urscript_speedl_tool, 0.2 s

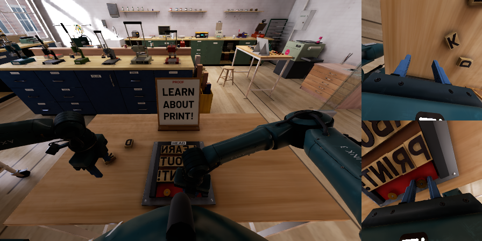R 37 500 176, 0 100 0, 97 0 -22, 29. L -294 425 237, 0 100 0, -2 0 100, 55. Base. Head 0 40. Camera 533, 0 64 77, 100 0 0

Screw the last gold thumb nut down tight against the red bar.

speedl(in_tool([0.000, 0.000, 0.001, 0.01, 0.01, -2.27]), a=5) # right
rq_move(187) # right
speedl(in_tool([0.000, 0.000, 0.000, 0.00, 0.00, 0.00]), a=5) # left
rq_move(127) # left
set_base([0.000, 0.000, 0.00])
set_head([0.00, 0.00])
